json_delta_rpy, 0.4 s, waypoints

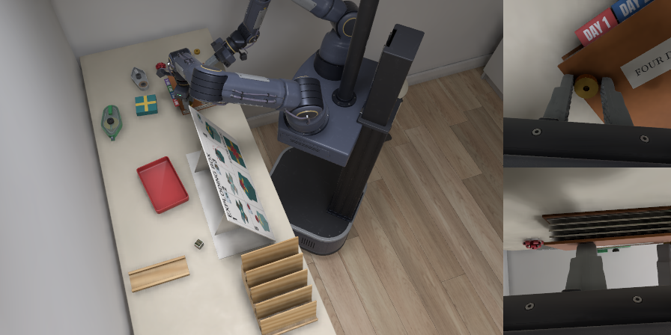R 533 44 44, 54 68 -49, -78 63 0, 0. L 498 229 44, 0 0 -100, 16 -99 0, 30. Base. Camera -200 1134 1394, 23 -47 -85, -90 -44 0

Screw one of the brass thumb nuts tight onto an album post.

{"right": {"position": {"x": -1.1, "y": -0.5, "z": -4.2}, "rotation": {"roll": -0.5, "pitch": 0.6, "yaw": 0.0}}, "left": {"position": {"x": -0.6, "y": 0.5, "z": 0.3}, "rotation": {"roll": 0.0, "pitch": 0.1, "yaw": 53.7}}, "base": {"forward": 0.0, "left": 0.1, "turn_left": 0.0}}
